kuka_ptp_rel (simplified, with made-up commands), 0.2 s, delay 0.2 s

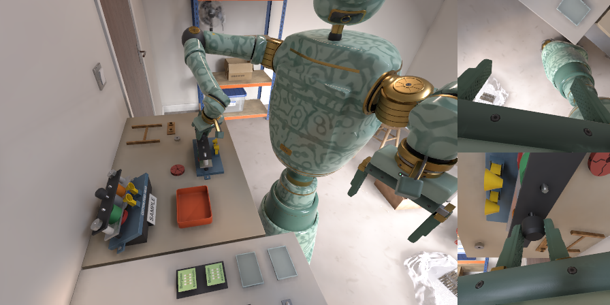R joints 107 35 -122 122 116 -110 23, 381 -240 1015, 7 -45 -89, 99 15 0, 29. L joints 71 87 -44 130 158 -139 98, 301 380 1176, 0 0 -100, 0 -100 0, 110. Torso joints 403. Base. Camera 695 433 1528, -43 -65 -63, -84 54 2

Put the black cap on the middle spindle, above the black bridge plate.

R: PTP_REL {A1 0.05, A2 0.06, A3 0.00, A4 0.04, A5 0.02, A6 -0.01, A7 -0.03}
R: GRIP(40.6)
